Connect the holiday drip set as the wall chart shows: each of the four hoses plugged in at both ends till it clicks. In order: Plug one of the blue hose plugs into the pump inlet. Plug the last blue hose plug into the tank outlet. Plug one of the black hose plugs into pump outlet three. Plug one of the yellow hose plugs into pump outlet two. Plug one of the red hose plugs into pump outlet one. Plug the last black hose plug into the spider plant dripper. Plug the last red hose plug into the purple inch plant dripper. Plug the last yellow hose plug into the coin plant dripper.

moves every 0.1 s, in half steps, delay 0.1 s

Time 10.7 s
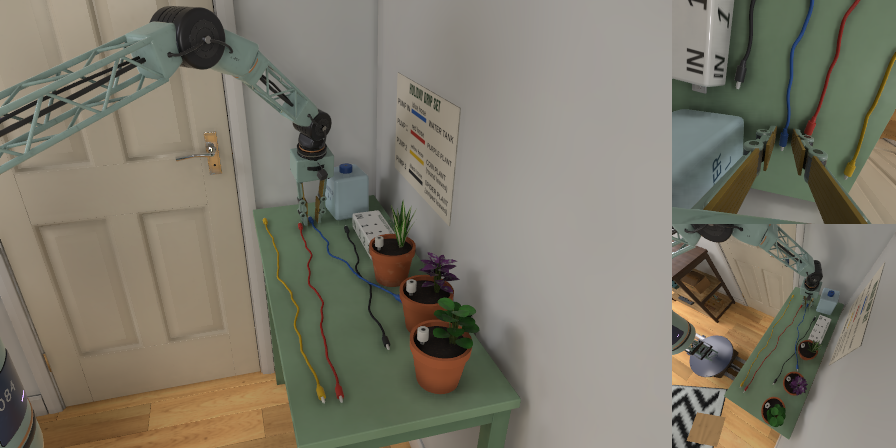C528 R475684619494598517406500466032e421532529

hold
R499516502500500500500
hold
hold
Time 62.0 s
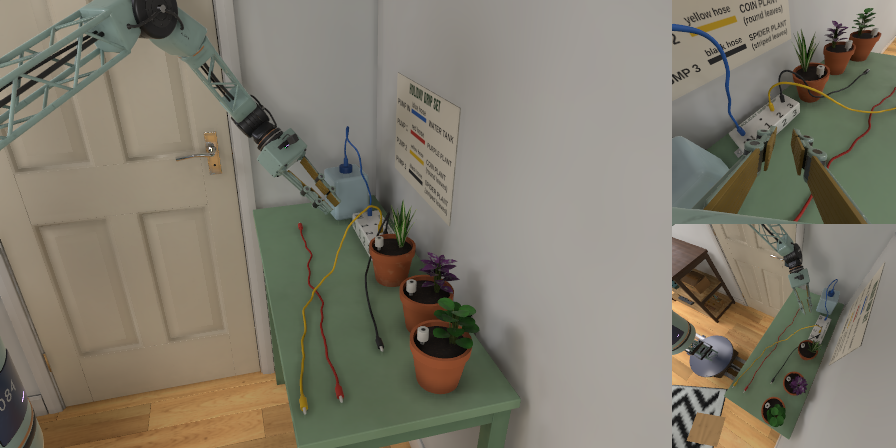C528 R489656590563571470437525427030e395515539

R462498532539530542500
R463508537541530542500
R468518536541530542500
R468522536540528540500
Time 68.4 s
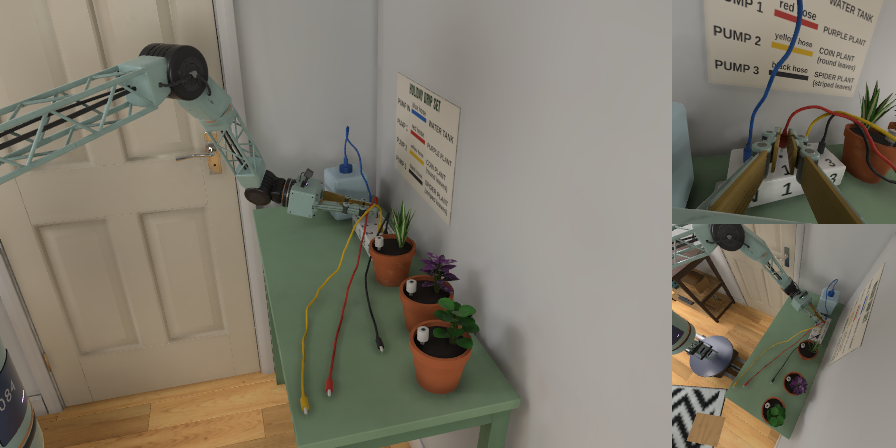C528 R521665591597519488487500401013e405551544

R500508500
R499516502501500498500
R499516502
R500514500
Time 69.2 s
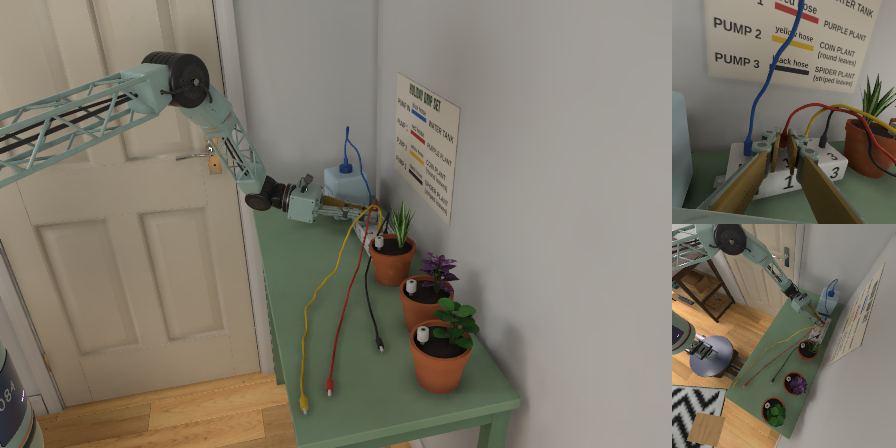C528 R521669591598518487487500401013e405557545

hold
hold
hold
hold
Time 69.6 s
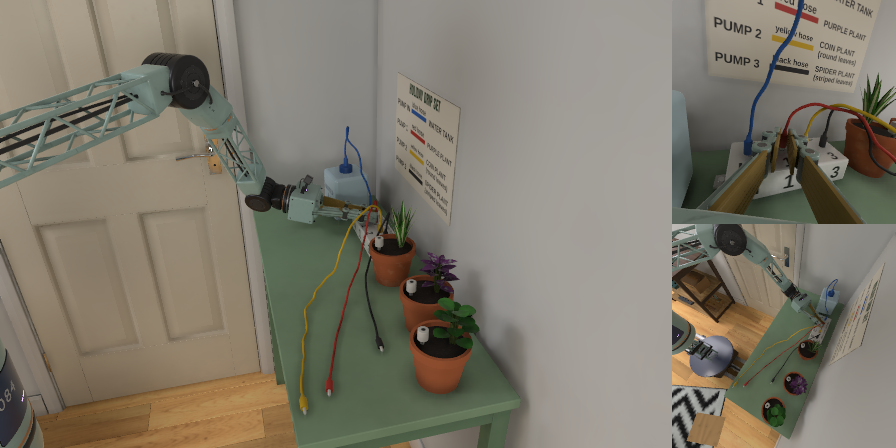C528 R521670591598518487487500401013e405557545

hold
hold
R500512500
R500520500
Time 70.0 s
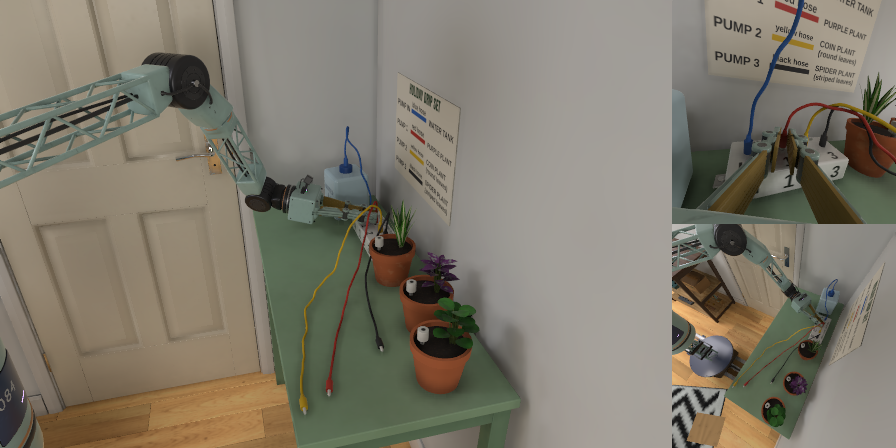C528 R521670591598518487487500401013e406557545

R502528501499500504500
R502534501
R502536501500498506500
R502536501
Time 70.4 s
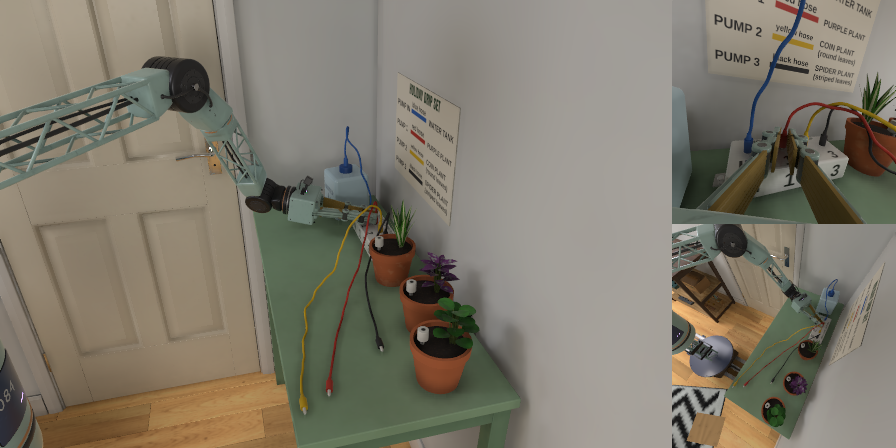C528 R521671592598517486486500401013e405560546

hold
R503528499
hold
hold
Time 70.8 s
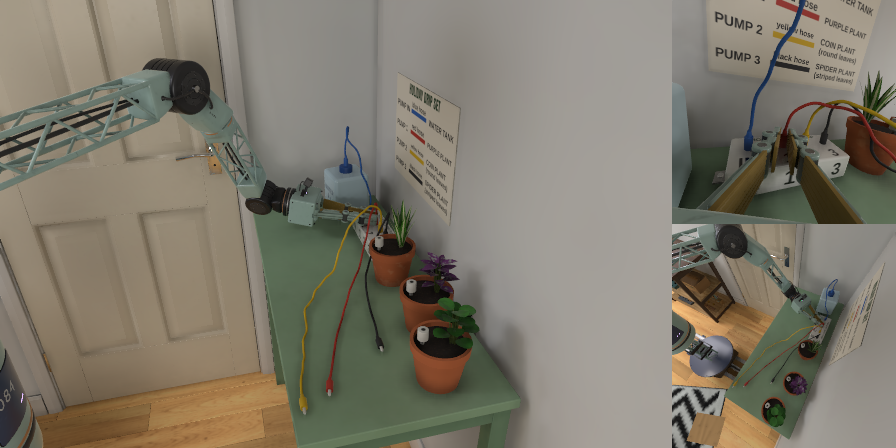C528 R521672592598517487487500401013e405560546

R502518501
R500506500501498504500
R500502500
R500498500
R500496500
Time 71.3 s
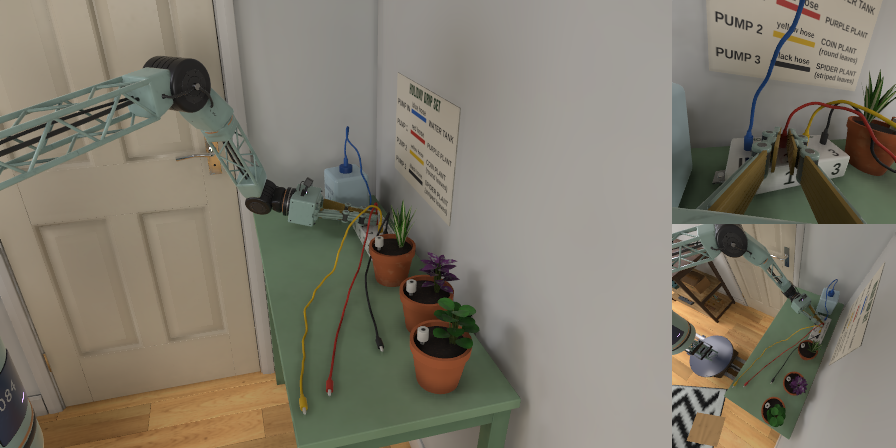C528 R521672592598518488488500401013e406558545

hold
hold
R500496500501500498517
hold
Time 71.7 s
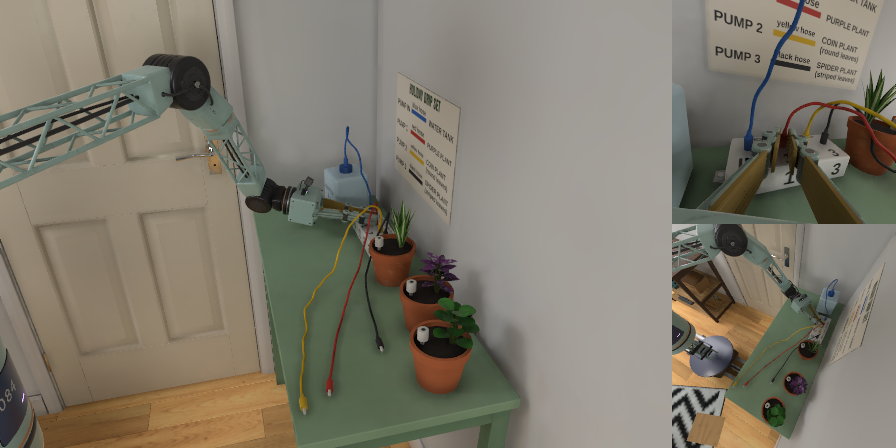C528 R521671592598518488488500401015e406558545

hold
hold
hold
R500502500
hold
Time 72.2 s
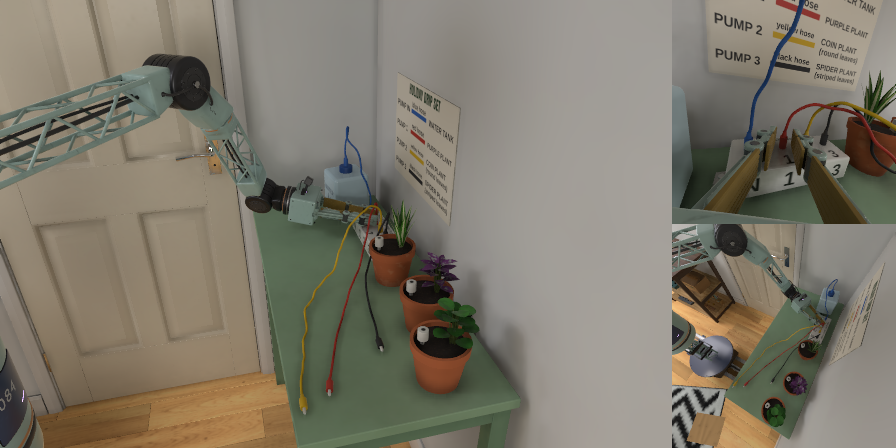C528 R521671591598518488488500401030e406557545

hold
hold
R489500501
R474496502
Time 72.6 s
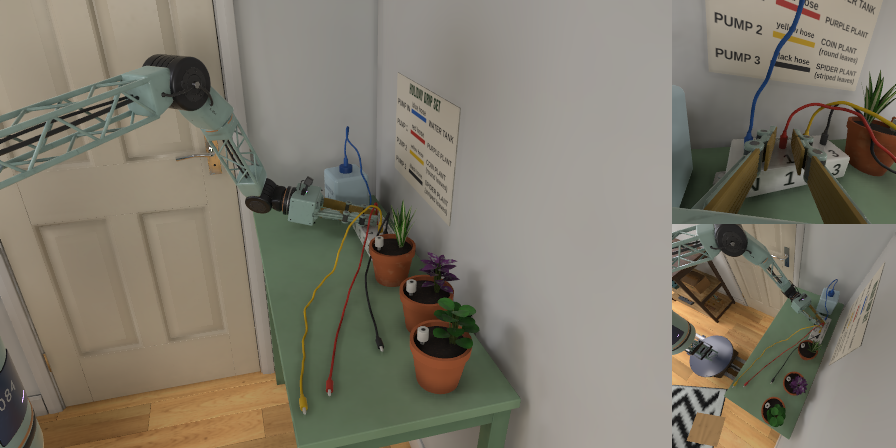C528 R521671591598518488488500401030e406558545

R446490506500502500500
R423482505504504501500
R407464496510510503500
R411446478519518506500
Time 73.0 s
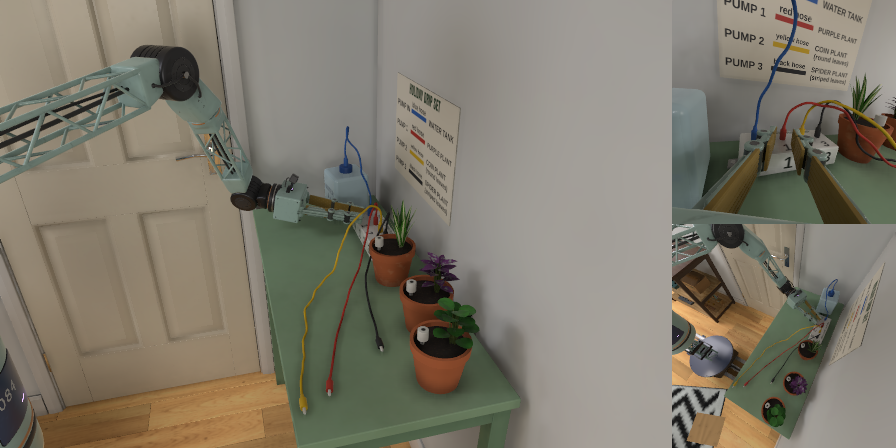C528 R505667592597519487486504401030e396549549

R433432460533528508500
R459428443545540510500
R484436432554550509500
R498446426558556508500
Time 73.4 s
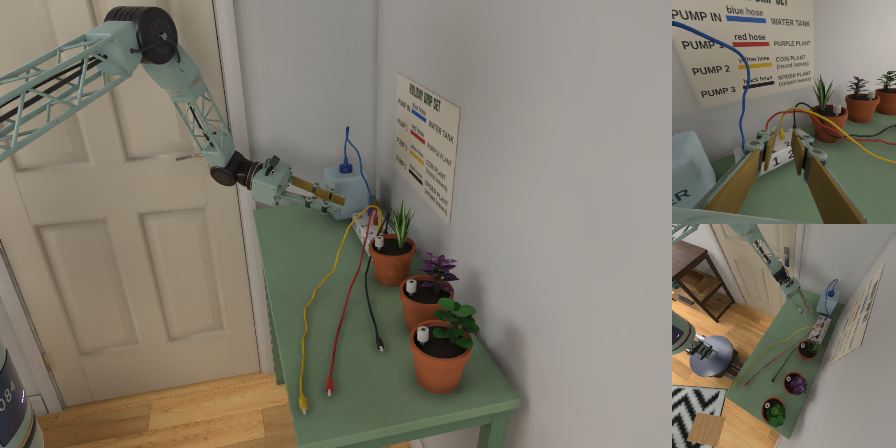C528 R494652581591531473463533413030e390527546

R508460423559560506500
R512468422558562502500
R517478421557564499500
R519484420556564497500
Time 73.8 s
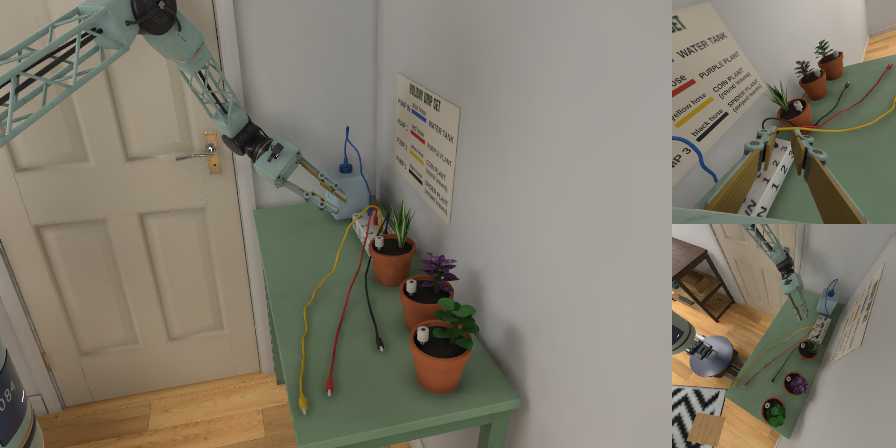C528 R496645564575548454434563459030e397513537

R520488418557566493500
R522492419553566492500
R522496419551568491500
R524498419550570489500
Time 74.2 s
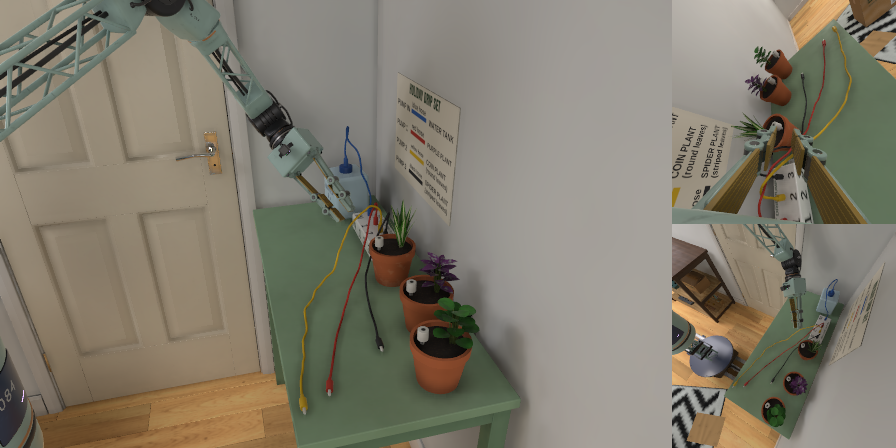C528 R500644548557562447433573513030e405505528

R523500421547572485500
R523500421545572485500
R523504421543572484500
R523504421541574484500
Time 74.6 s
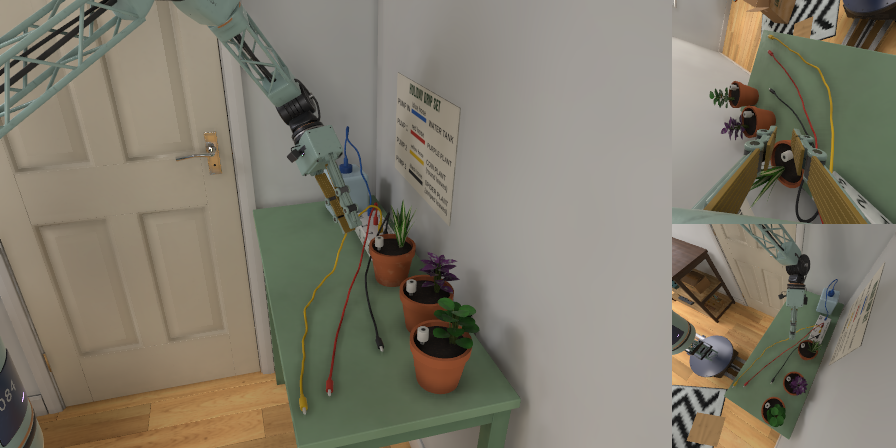C528 R505644528535577447471563572030e420496511

R522508423538576485500
R522508423536576484500
R522510423535576484500
R520512424533578483500
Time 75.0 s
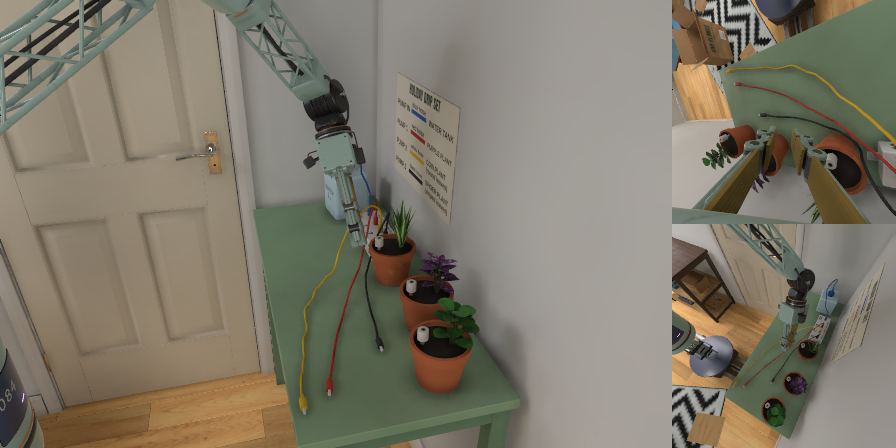C528 R509645513519587454520543588030e428491499

R522516425531580482500
R522516425528580484500
R520522423528580486500
R522530419526580485500
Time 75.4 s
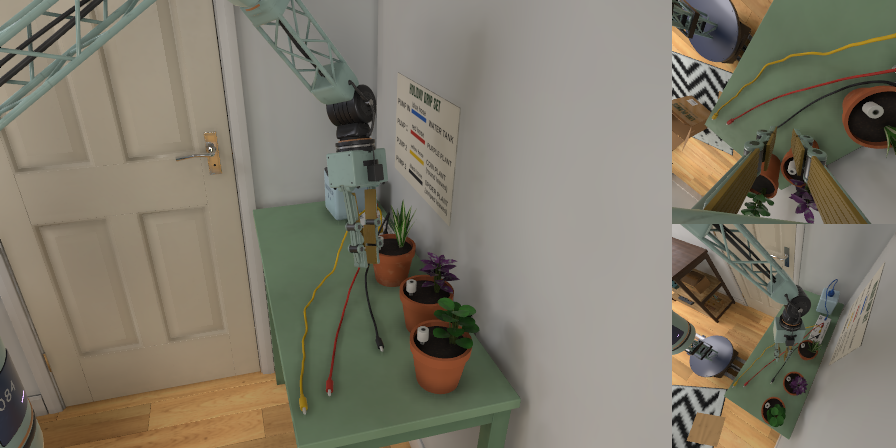C528 R514649497507594466573518565030e437486482

R519538414523574486500
R517546413521564488500
R515554419515548492500
R511556432510530495500
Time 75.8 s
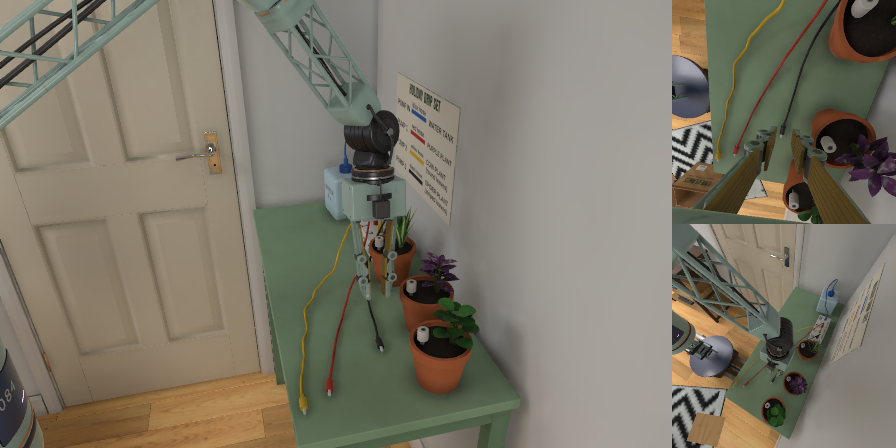C528 R518660476502598481599501516030e449486461

R505542458503514497500
R500524479501504498500
R500510494
R501504498498500499500
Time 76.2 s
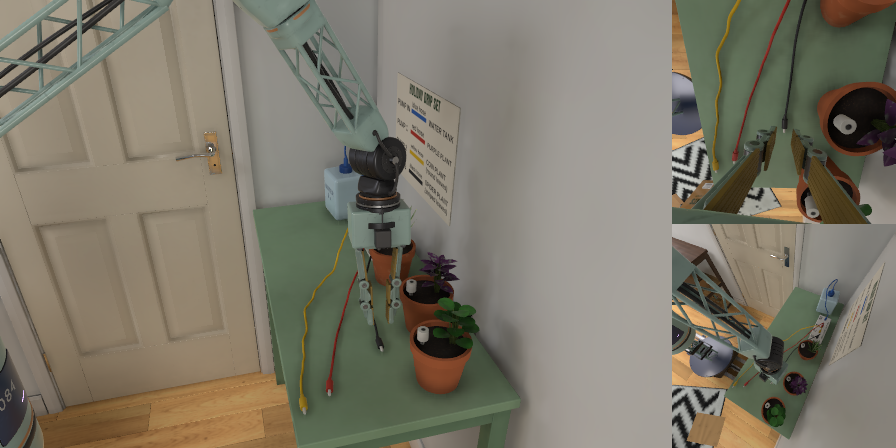C528 R518667470502599483600500509030e452488457

hold
hold
R499516504500496500500
R499536508500494500500
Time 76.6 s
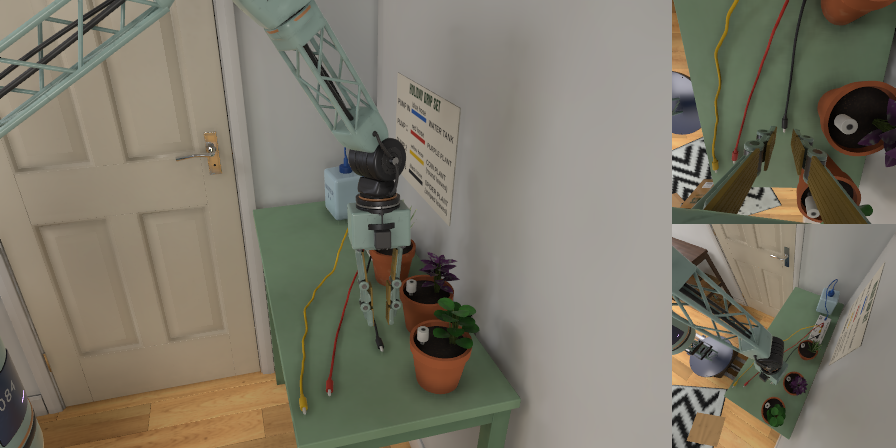C528 R519667470502598483600500509030e452489457

R501554511500494500500
R499560510500494500500
R498552506500494500500
R499538502
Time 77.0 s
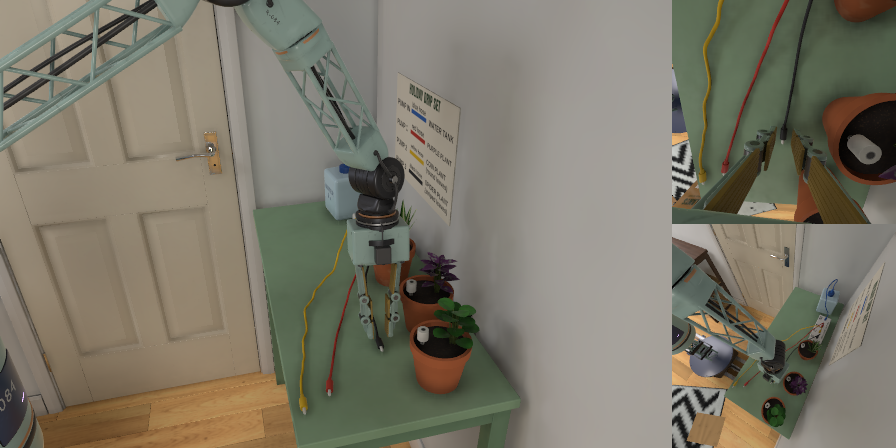C528 R518679472502598482599501514030e456496460

R500522500
R498514499501500498500
R498508499
R500504500
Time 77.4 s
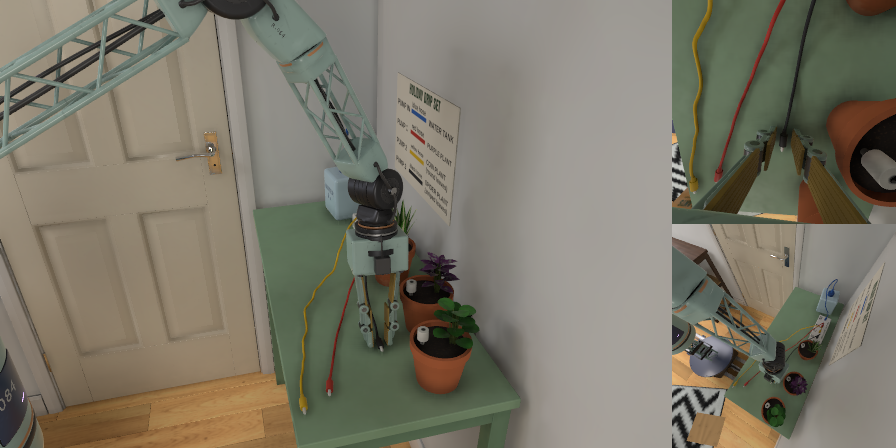C528 R518684472503598483599500515030e458501462

hold
R500504500500500500490
R500504500500500500490
R500504500500500500490
R502504501500500500475
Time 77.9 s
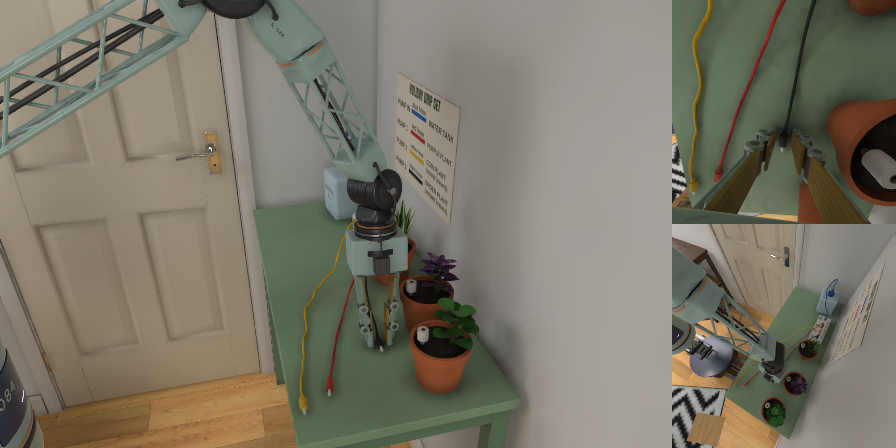C528 R518684472503598483599500515020e458501462

hold
hold
R500504500
hold
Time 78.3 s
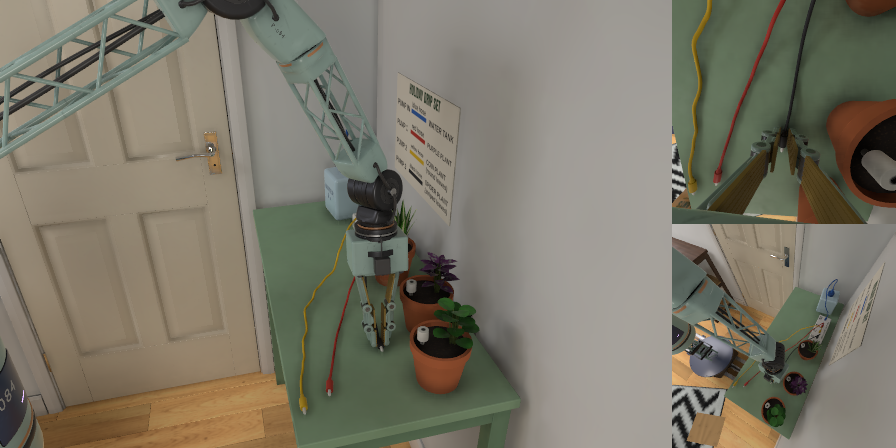C528 R518684472502598483599500515014e458501462

hold
hold
hold
hold
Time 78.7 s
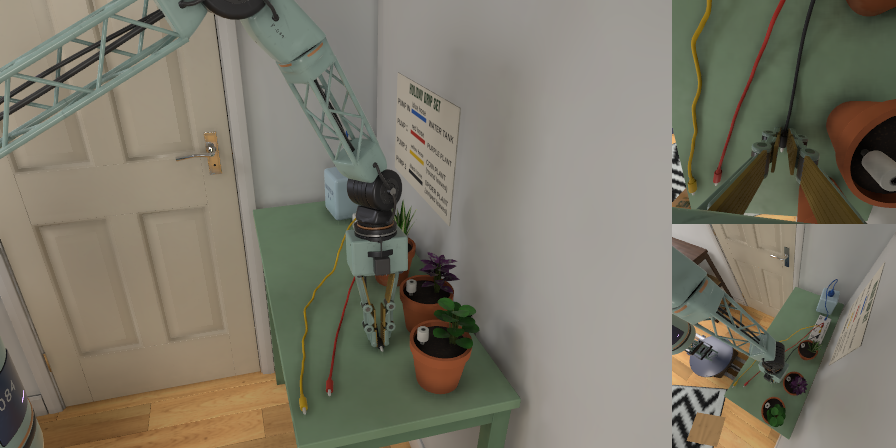C528 R518684472503598483599500515013e458501462

R500494500
R497482501502502501500
R496456507507504498500
R493436515514504496500
R490426520524508497500
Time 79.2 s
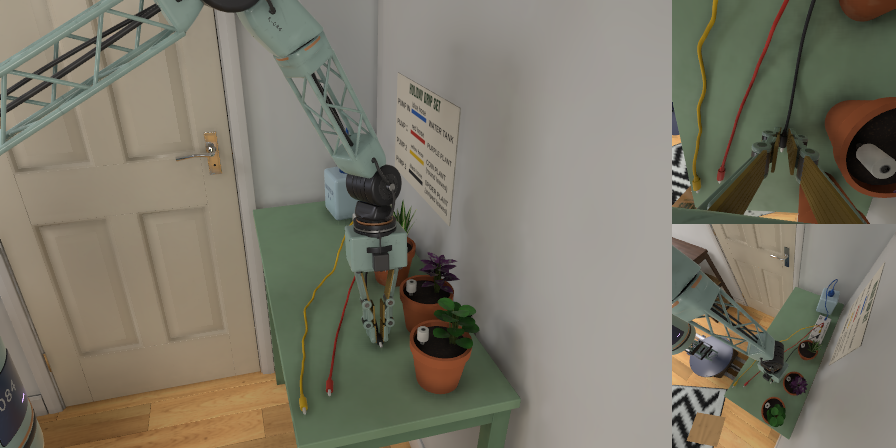C528 R518680473504599485599498513013e456497460

R490430524531512495500
R493444521533512496500
R493458521531512495500
R496470518528510496500
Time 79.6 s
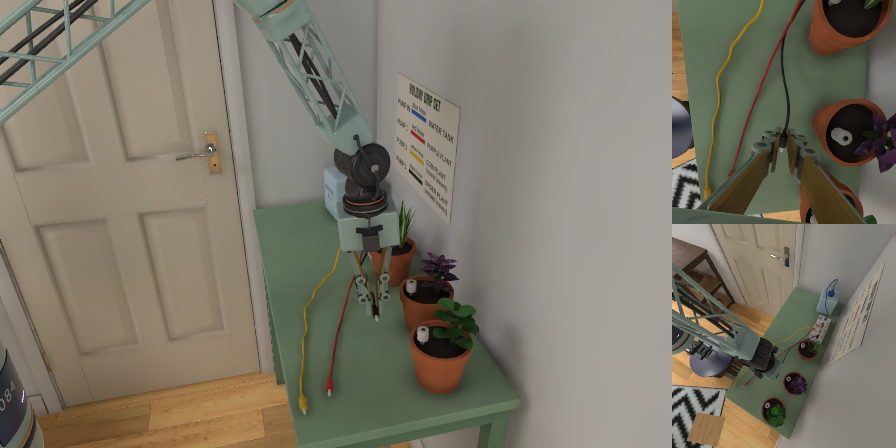C528 R516664478509599506599490504013e448479450

R495474515524508497500
R496478513521506498500
R498480514520506498500
R498482514520506498500
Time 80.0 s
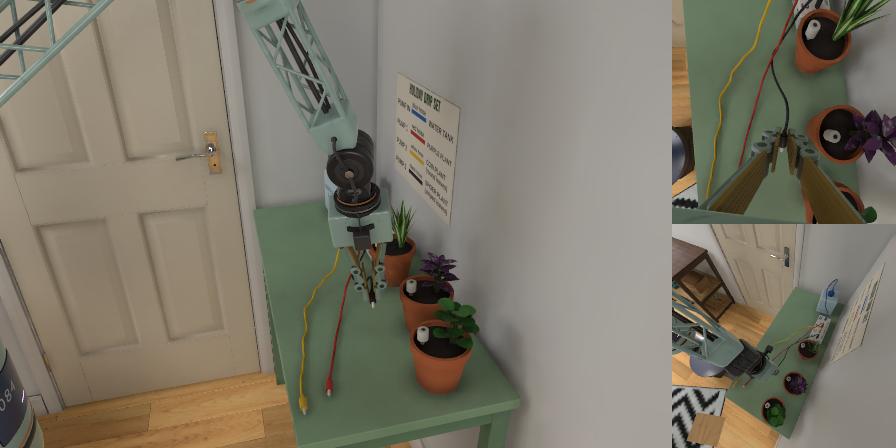C528 R514659481513597519599487497013e447475446

R497482516518506495500
R497484516518506495500
R496482518518506497500
R498484518518506497500
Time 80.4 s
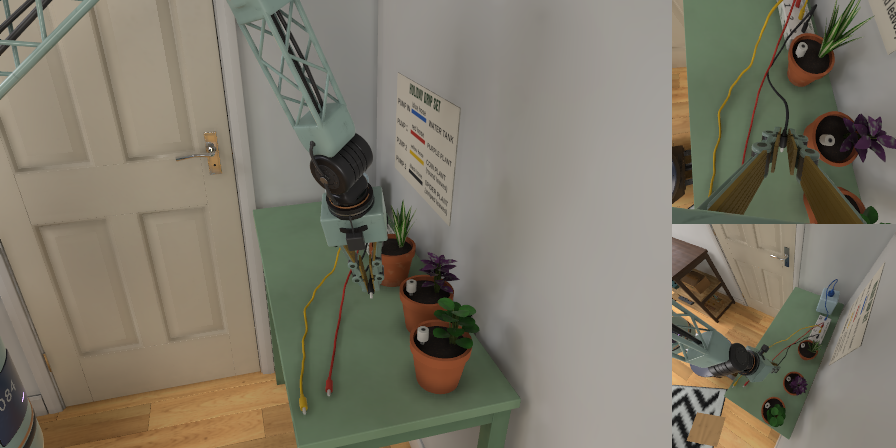C528 R514655484518594531598485490013e445472442

R498484520520506496500
R497482522523508495500
R495480528525510493500
R495480534529510495500
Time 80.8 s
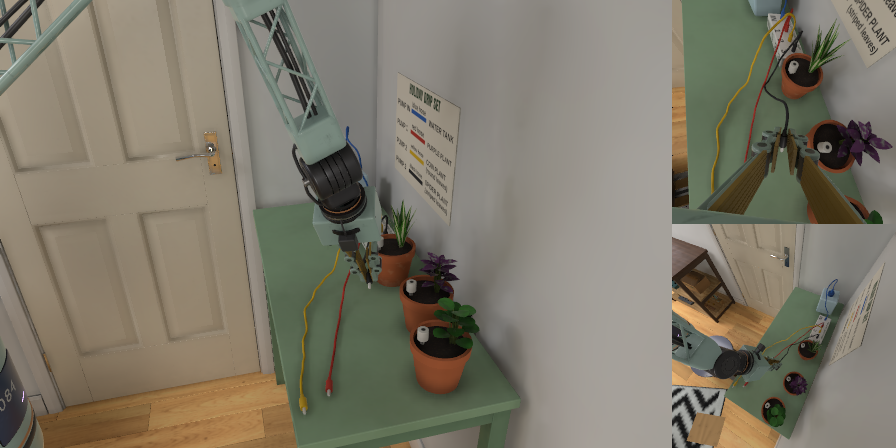C528 R513651489523588542597484482013e445471439

R497480537532510493500
R496478545538512491500
R495476555545516489500
R499476563550518487500
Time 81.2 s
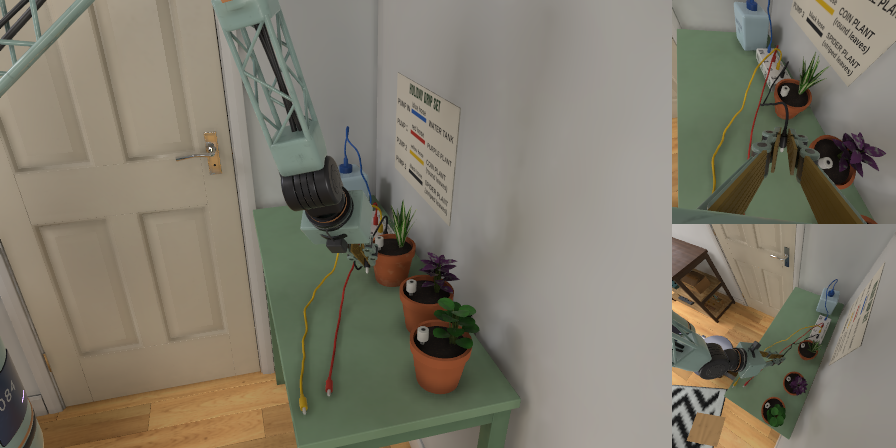C528 R512647497531575558594484470013e446472438

R502480566553518485500
R506484567553518485500
R509488570552518487500
R518494575550516487500
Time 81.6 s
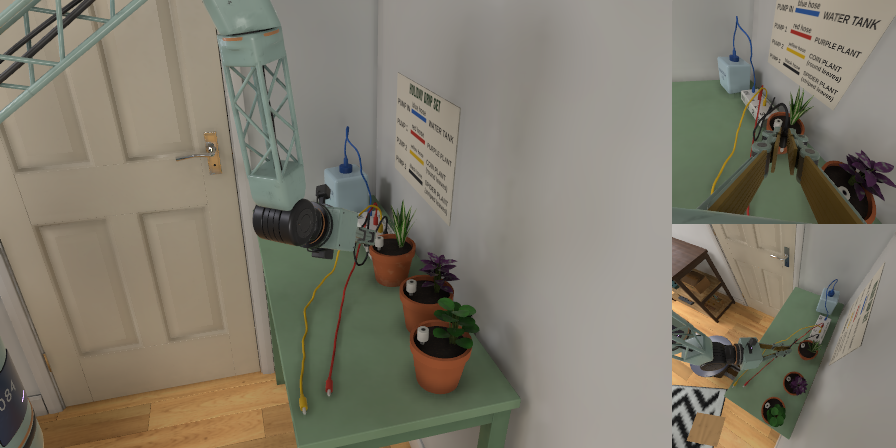C528 R512642511547549573587489452013e454484444

R526504576544514487500
R527514565533510489500
R525522554521508494500
R516522535511504497500
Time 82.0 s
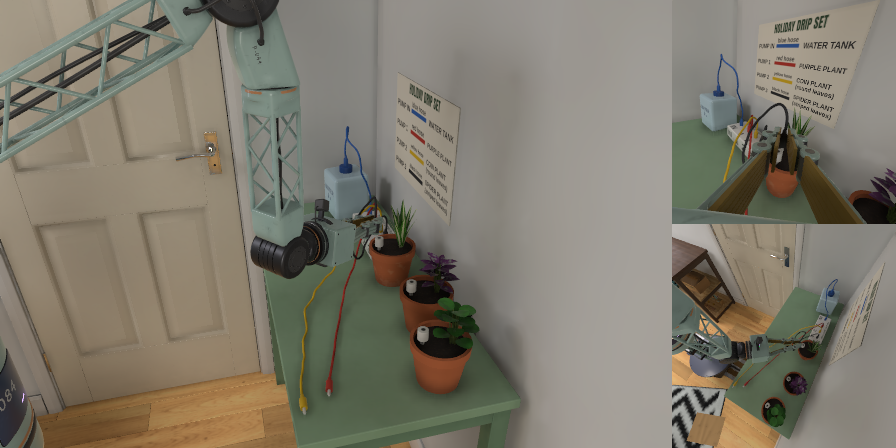C528 R518642526558522578581498441013e462505457

R507516519
hold
R499502504
hold
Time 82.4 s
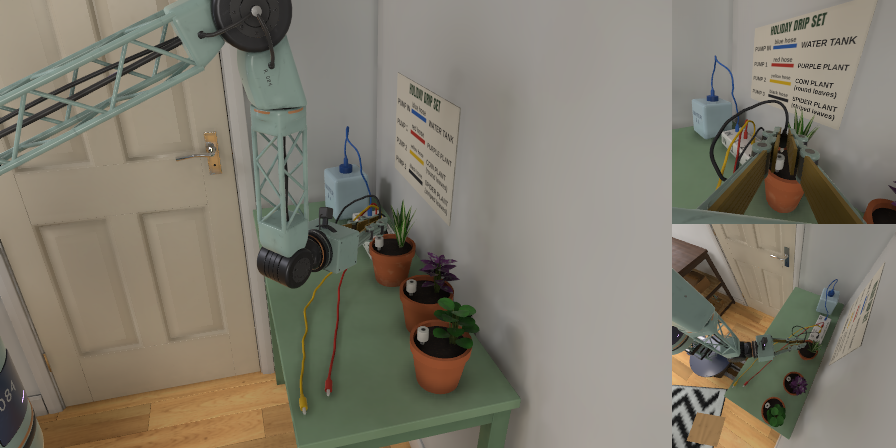C528 R521645531560518578580499440013e464513462

hold
hold
hold
hold
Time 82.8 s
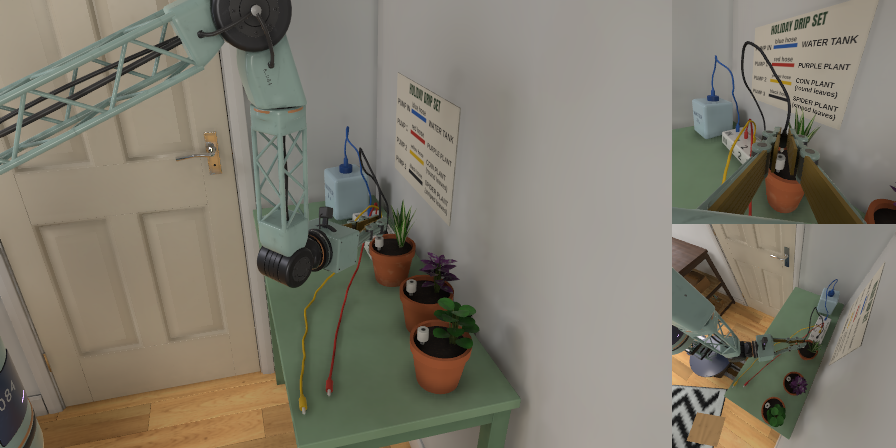C528 R521645531559518578580500440013e464513462

hold
hold
hold
hold
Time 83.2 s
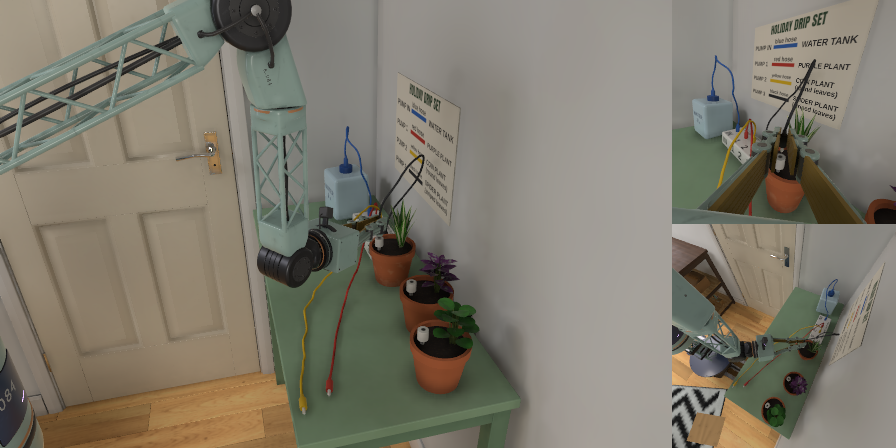C528 R521645531559518578580500440013e464513462

hold
hold
hold
hold
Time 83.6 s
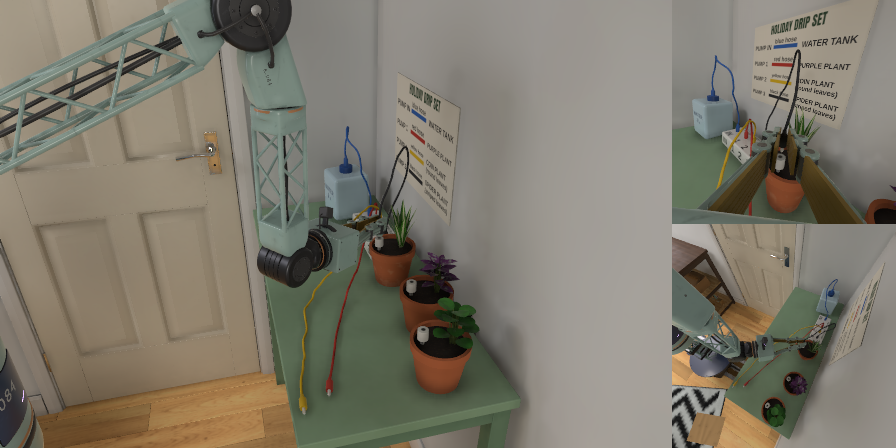C528 R521645531559518578580500440013e464513462

hold
hold
hold
hold
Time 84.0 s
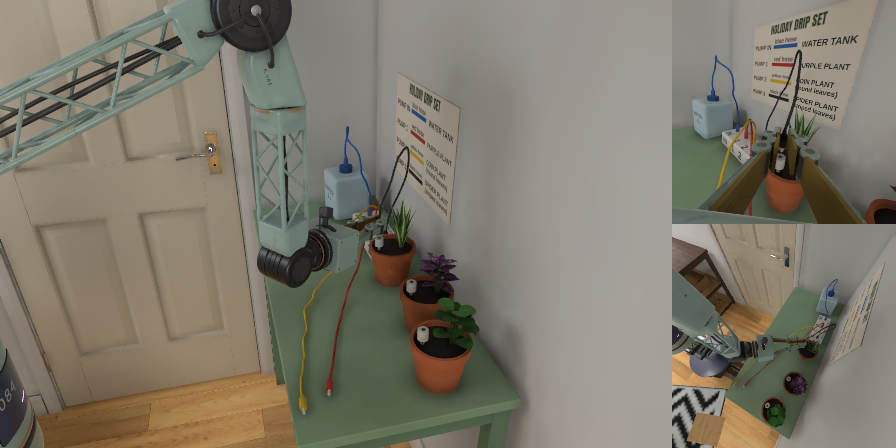C528 R521645531559518578580500440013e464513462

hold
hold
R498508499
R497516501
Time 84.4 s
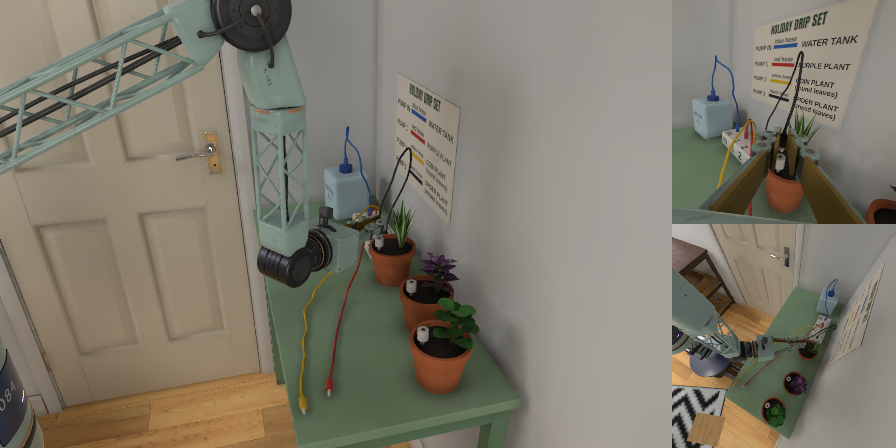C528 R520646531559518578580500440013e464513462

R499518502503502499500
R500516500
R500514500
R500514500
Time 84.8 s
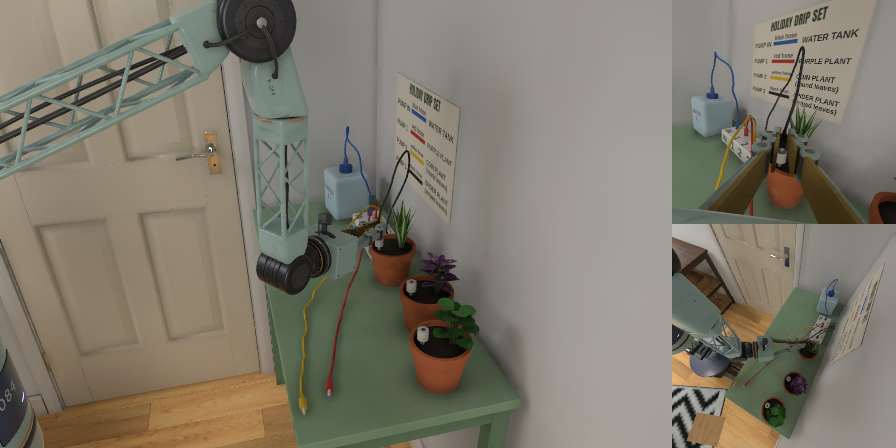C528 R520649531560516578579500439013e466518463

R500518500
R502522501497500501500
R501526503497500503500
R501526503494500505500
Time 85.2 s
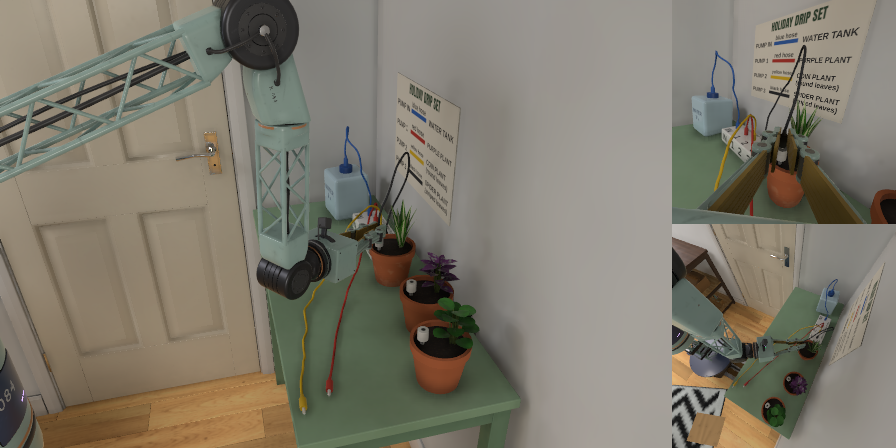C528 R520651531560515579579500439013e466520463

R501528503
hold
R501528503
hold
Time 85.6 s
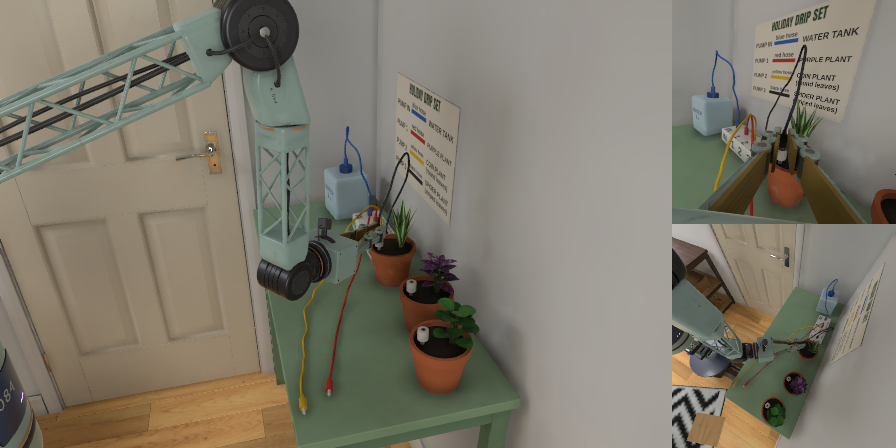C528 R520651531560515579580500439013e467520463

hold
R501532503
R501536503
hold
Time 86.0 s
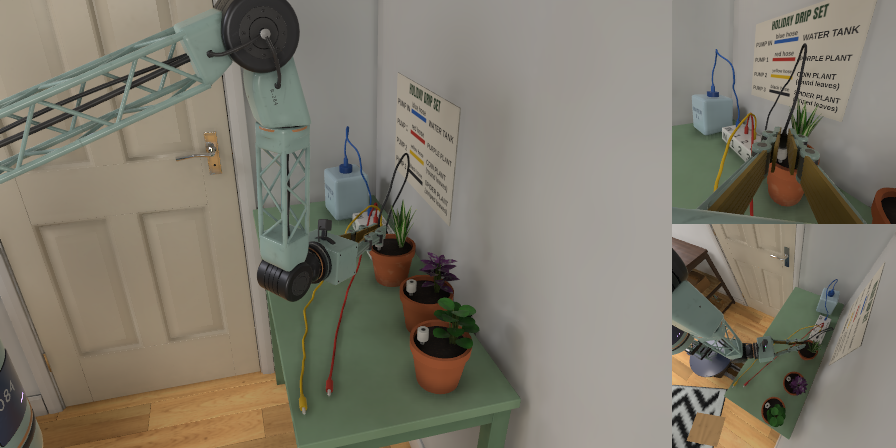C528 R520652531560514579579500439013e467522464

hold
hold
hold
hold
